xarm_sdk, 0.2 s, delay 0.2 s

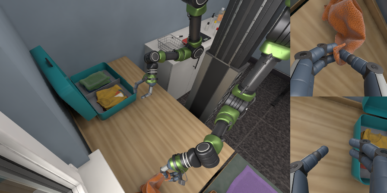R 438 -188 223, 70 0 -71, 25 -94 24, 39, tips 0 -29 145, 12 28 146, -12 28 146. L 599 262 158, 35 1 -94, 67 -70 24, 0, tips 0 8 141, 12 -10 144, -12 -9 144. Base. Camera 805 310 942, -41 -49 -77, -79 61 3
right.set_servo_cartesian([438.2, -187.6, 223.0, 161.2, -41.4, 27.5])
right.set_gripper_position(265)
right.move_thumb(0.0, -28.6, 145.3)
right.move_index(11.5, 27.8, 146.3)
right.move_middle(-11.5, 27.9, 146.4)
left.set_servo_cartesian([599.2, 262.4, 157.6, 165.4, -14.4, 47.5])
left.set_gripper_position(1)
left.move_thumb(0.0, 7.8, 141.1)
left.move_index(11.5, -9.9, 144.3)
left.move_middle(-11.5, -8.8, 143.7)
base.move(0.0, 0.0, 0.0)

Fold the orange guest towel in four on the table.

right.set_servo_cartesian([438.3, -187.7, 223.0, 161.3, -41.5, 27.4])
right.set_gripper_position(269)
right.move_thumb(0.0, -28.9, 145.3)
right.move_index(11.5, 28.1, 146.4)
right.move_middle(-11.5, 28.2, 146.5)
left.set_servo_cartesian([585.8, 235.8, 210.4, 164.2, -24.3, 31.5])
left.set_gripper_position(0)
left.move_thumb(0.0, -15.0, 127.2)
left.move_index(11.5, 10.5, 134.4)
left.move_middle(-11.5, 9.6, 134.7)
base.move(0.0, -0.1, 0.0)
